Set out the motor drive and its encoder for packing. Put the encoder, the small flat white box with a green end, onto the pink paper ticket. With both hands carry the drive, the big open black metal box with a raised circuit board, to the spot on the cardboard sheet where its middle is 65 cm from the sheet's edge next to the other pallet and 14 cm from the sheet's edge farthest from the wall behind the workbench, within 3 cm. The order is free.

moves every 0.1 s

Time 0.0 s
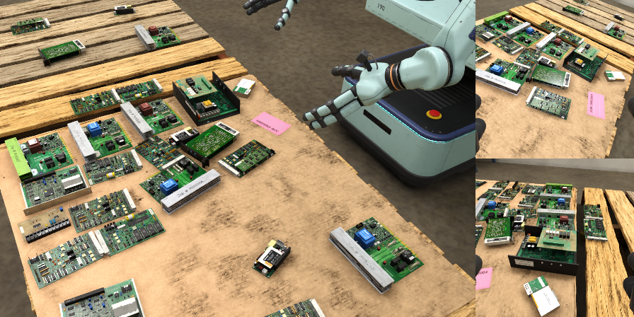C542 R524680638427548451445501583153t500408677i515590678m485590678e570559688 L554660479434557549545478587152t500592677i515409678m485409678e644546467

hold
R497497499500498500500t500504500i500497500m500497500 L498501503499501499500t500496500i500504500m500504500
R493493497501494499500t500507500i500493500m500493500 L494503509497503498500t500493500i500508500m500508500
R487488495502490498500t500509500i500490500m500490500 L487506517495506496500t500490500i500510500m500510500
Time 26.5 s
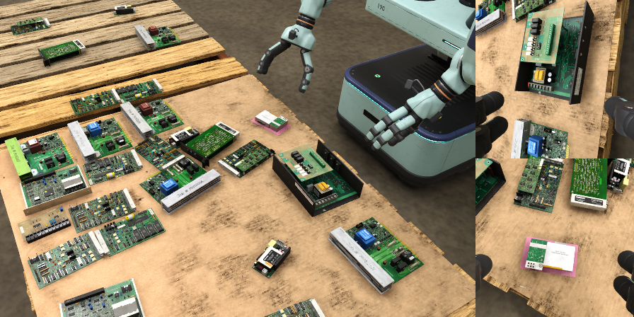C542 R538705573465586464420493560137t500420676i515579679m485579678e558624684 L600697480441581497565549558109t500566677i515435678m485435679e638553466

hold
hold
hold
hold
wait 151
done
